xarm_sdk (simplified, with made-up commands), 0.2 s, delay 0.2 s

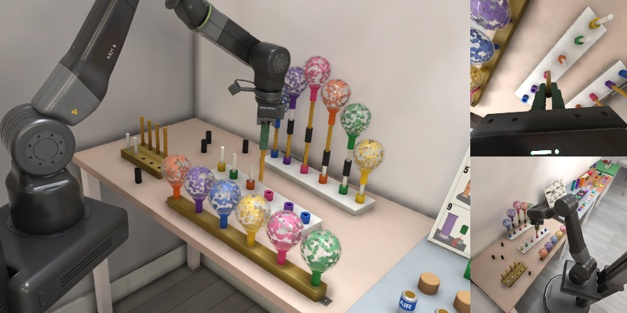R 498 -324 187, 0 1 -100, 94 34 0, 10. Base. Camera -518 -669 661, 83 35 -43, 41 -91 4
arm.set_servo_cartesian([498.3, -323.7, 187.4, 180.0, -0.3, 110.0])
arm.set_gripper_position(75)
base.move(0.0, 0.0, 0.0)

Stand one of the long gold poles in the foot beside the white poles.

arm.set_servo_cartesian([499.5, -349.8, 179.9, 180.0, 0.0, 109.9])
arm.set_gripper_position(0)
base.move(-0.1, -0.1, 0.0)
